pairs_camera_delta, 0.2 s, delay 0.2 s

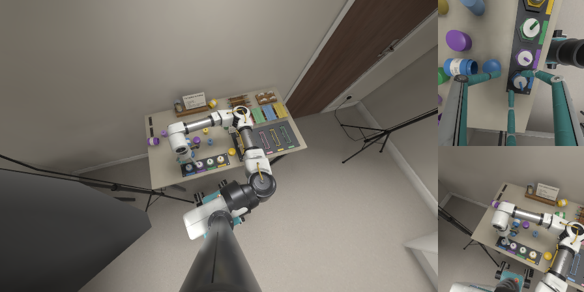R -193 93 964, 0 36 93, -12 93 -36, 54, tips 0 -33 199, 29 17 199, -28 17 200. Camera 1016, 0 -36 -93

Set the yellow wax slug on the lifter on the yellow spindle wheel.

position x=+44 y=-110 z=+28 rotation rx=-0.1 ry=+0.0 rz=+0.0 grip=+1 thumb thumb_x=+0 thumb_y=+0 thumb_z=+0 index index_x=+0 index_y=+0 index_z=+0 middle middle_x=+0 middle_y=+0 middle_z=+0
